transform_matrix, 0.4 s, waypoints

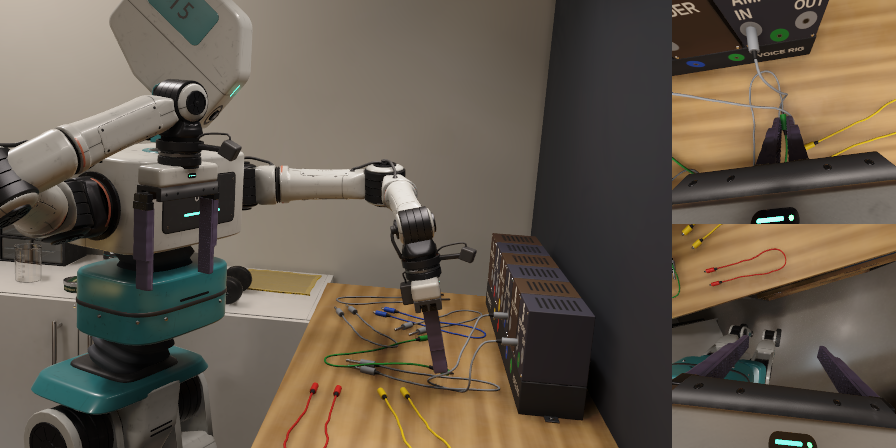R 280 -220 244, 0 0 -100, 0 -100 0, 128. L 562 178 52, 23 10 -97, 41 -91 0, 11. Base. Camera 1070 -1148 552, -48 86 -18, 87 50 6
right matrix: 1.000 0.000 0.001 0.280 0.000 -1.000 0.000 -0.220 0.001 0.000 -1.000 0.244; gripper: 0.128
left matrix: 0.883 0.408 0.231 0.562 0.395 -0.913 0.103 0.178 0.253 0.000 -0.968 0.052; gripper: 0.011
base: 0.000 0.000 0.000

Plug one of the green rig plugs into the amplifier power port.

left matrix: 0.897 0.410 0.164 0.546 0.403 -0.912 0.074 0.172 0.180 0.000 -0.984 0.051; gripper: 0.000
